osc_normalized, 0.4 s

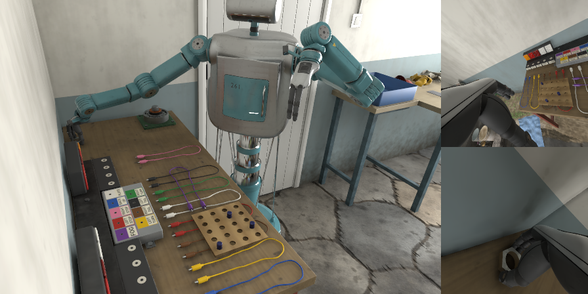R 425 -699 865, -1 0 -100, -27 -96 0, 48, tips 15 14 125, 21 78 126, 4 78 126. L 489 265 1215, 0 0 -100, -100 0 0, 96, tips 15 12 123, 21 -106 124, 4 -106 125. Base. Camera 1416 376 1578, -82 -31 -49, -36 93 3

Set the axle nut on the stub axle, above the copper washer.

[0.000, 0.000, 0.000, 0.000, 0.000, 0.000, 0.38, 0.012, 0.183, -0.044, -0.006, -0.092, -0.025, 0.000, -0.058, -0.019, 0.000, 0.000, 0.000, 0.000, 0.000, 0.000, -1.00, 0.000, 0.000, 0.000, 0.000, 0.000, 0.000, 0.000, 0.000, 0.000, 0.000, 0.000, 0.000]
